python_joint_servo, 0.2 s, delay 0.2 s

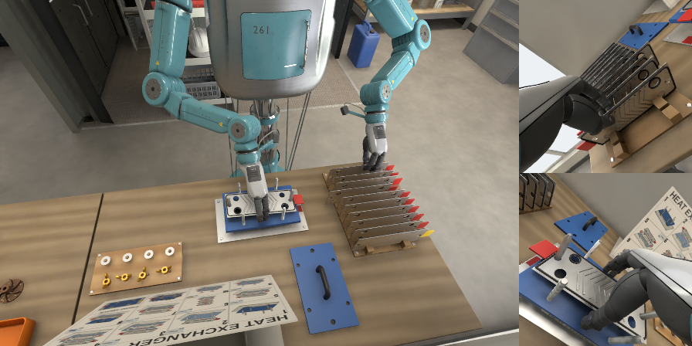R joints 32 23 -55 94 7 -69 57, 484 -100 71, 2 5 -100, 100 1 2, 87, tips 15 -5 124, 24 98 125, 6 98 125. L joints 9 54 -44 118 5 -57 62, 398 264 78, 10 0 -99, -99 -1 -10, 0, tips 15 -43 123, 23 -57 125, 7 -57 124. Torso joints 458. Base. Camera 885 -176 733, -61 11 -79, 16 99 2
right.servo_j([0.555, 0.397, -0.968, 1.649, 0.124, -1.198, 0.996])
right.gripper.move(0.087)
right.move_thumb(0.015, -0.005, 0.124)
right.move_index(0.024, 0.098, 0.125)
right.move_middle(0.006, 0.098, 0.125)
left.servo_j([0.159, 0.934, -0.761, 2.064, 0.079, -0.999, 1.089])
left.gripper.move(0.000)
left.move_thumb(0.015, -0.043, 0.123)
left.move_index(0.023, -0.057, 0.125)
left.move_middle(0.007, -0.057, 0.124)
torso.move(0.458)
base.move(0.000, 0.000, 0.000)

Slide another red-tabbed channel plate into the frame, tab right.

right.servo_j([0.664, 0.459, -0.917, 1.753, 0.267, -1.339, 0.928])
left.servo_j([0.160, 0.933, -0.762, 2.064, 0.079, -1.000, 1.089])
left.move_thumb(0.017, -0.057, 0.117)
left.move_index(0.022, -0.050, 0.122)
left.move_middle(0.006, -0.050, 0.121)
